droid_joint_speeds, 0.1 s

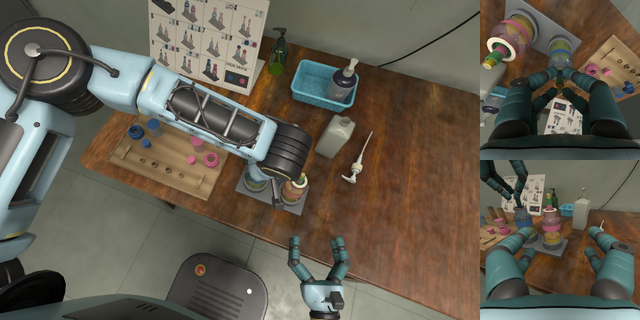R joints -65 11 2 135 -33 20 128, 324 -190 131, 94 33 -7, 33 -94 -1, 81, tips 18 -49 131, 19 49 131, -19 49 131, -19 -49 131. L joints 107 7 -108 100 90 -80 31, 433 -16 191, 25 15 -96, -49 87 0, 5, tips 19 11 131, 19 -11 131, -19 -11 131, -19 11 131. Torso joints 678. Base. Camera 211 -41 711, 39 14 -91, 36 -93 1

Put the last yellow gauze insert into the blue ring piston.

[0.00, 0.00, 0.00, 0.00, 0.00, 0.00, 0.00, 0.27, 0.000, 0.000, 0.000, 0.000, 0.000, 0.000, 0.000, 0.000, 0.000, 0.000, 0.000, 0.000, -0.19, 0.21, 0.16, -0.23, 0.31, 0.04, -0.47, 0.96, 0.000, 0.000, 0.000, 0.000, 0.000, 0.000, 0.000, 0.000, 0.000, 0.000, 0.000, 0.000, 0.000, 0.000, 0.000, 0.00]
